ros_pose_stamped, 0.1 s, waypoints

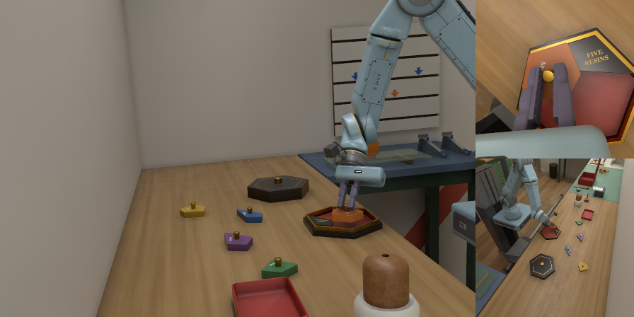R 486 -20 65, 39 51 -76, 80 -60 1, 12. Camera 827 1020 404, -10 -97 -20, -99 12 -7
pose: {position: {x: 0.4855, y: -0.0198, z: 0.0654}, orientation: {x: -0.840, y: -0.419, z: -0.309, w: 0.151}}
gripper: {position: 0.0123}

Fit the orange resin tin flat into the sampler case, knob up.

pose: {position: {x: 0.4846, y: -0.0186, z: 0.0612}, orientation: {x: -0.841, y: -0.419, z: -0.309, w: 0.151}}
gripper: {position: 0.0000}
